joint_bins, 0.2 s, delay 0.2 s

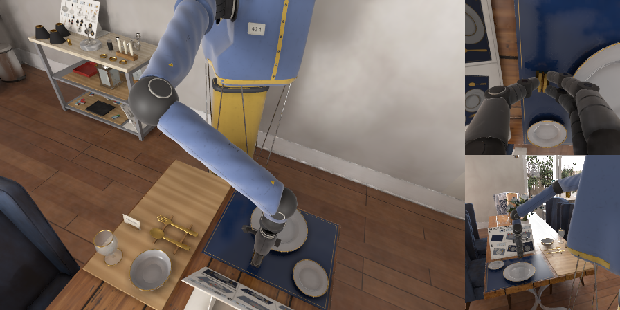R joints 80 23 -114 83 -62 -6 5, 786 -105 826, -1 0 -100, -82 57 0, 11, tips 0 -17 176, 15 17 178, -15 16 178. Torso joints 890. Camera 1159 -369 1758, -68 20 -70, 18 98 10

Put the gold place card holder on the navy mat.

125 124 127 122 130 128 125 0 128 128 128 128 128 128 128 128 128 128
